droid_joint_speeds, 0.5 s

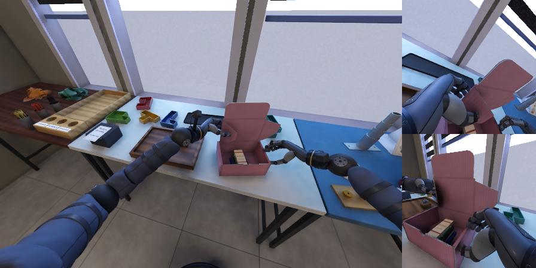R joints 22 64 -29 98 112 -33 -11, 553 -266 85, 11 68 -73, 93 19 31, 44, tips 14 18 124, 21 77 125, 4 76 125, -13 77 122, -27 79 109. L joints 46 19 -49 92 42 -35 82, 627 -79 162, 7 -94 -34, -100 -8 0, 46, tips 15 -16 125, 21 -77 125, 4 -76 125, -13 -77 122, -28 -79 109. Torso joints 617. Base. Head 4 41. Camera 133 6 557, 76 5 -65, 6 -100 0

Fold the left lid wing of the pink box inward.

[0.00, 0.00, 0.00, 0.00, 0.00, 0.00, 0.00, 0.56, 0.001, -0.001, 0.002, -0.001, -0.002, 0.000, 0.000, 0.000, 0.002, 0.000, 0.000, 0.000, 0.000, 0.000, 0.000, 0.01, -0.01, -0.01, -0.01, -0.01, 0.00, 0.01, 0.53, 0.000, 0.000, 0.000, 0.000, 0.003, 0.000, 0.000, 0.002, 0.000, 0.000, 0.000, 0.000, 0.000, 0.003, 0.000, 0.000, 0.000, 0.000, 0.000, 0.00, 0.00]
